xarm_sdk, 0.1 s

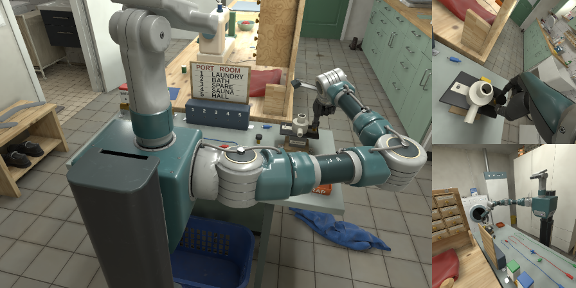R 593 -372 1007, 1 0 -100, 99 -15 1, 15, tips 17 26 125, 16 68 125, 7 43 68, -10 40 60, -22 41 54. Base. Camera -380 -223 1558, 80 18 -58, 22 -97 0
arm.set_servo_cartesian([593.4, -372.5, 1007.1, 179.7, -0.3, 81.1])
arm.set_gripper_position(129)
arm.move_thumb(17.0, 25.9, 124.6)
arm.move_index(16.5, 67.9, 125.1)
arm.move_middle(6.5, 43.1, 67.5)
arm.move_ring(-9.7, 40.1, 60.1)
arm.move_little(-21.8, 40.5, 54.2)
base.move(0.0, 0.0, 0.0)

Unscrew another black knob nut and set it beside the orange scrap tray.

arm.set_servo_cartesian([593.5, -371.7, 1007.2, 180.5, -0.2, 53.6])
arm.set_gripper_position(109)
arm.move_thumb(15.0, 28.9, 124.6)
arm.move_index(15.5, 65.9, 125.1)
arm.move_middle(6.6, 43.1, 74.5)
arm.move_ring(-9.7, 40.1, 66.1)
arm.move_little(-20.8, 39.5, 59.2)
